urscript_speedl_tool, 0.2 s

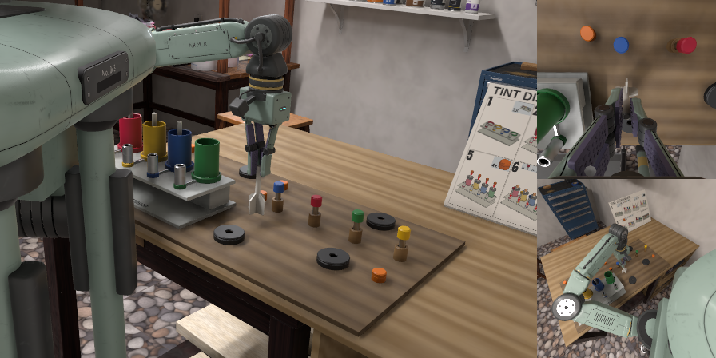R 8 369 1014, 0 100 0, 77 0 -64, 9. Base. Camera 498, 2 36 93, 100 -6 0

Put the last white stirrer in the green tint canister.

speedl(in_tool([-0.003, -0.031, -0.196, -0.01, 0.00, -0.04]), a=5)
rq_move(244)
set_base([0.000, 0.000, 0.00])
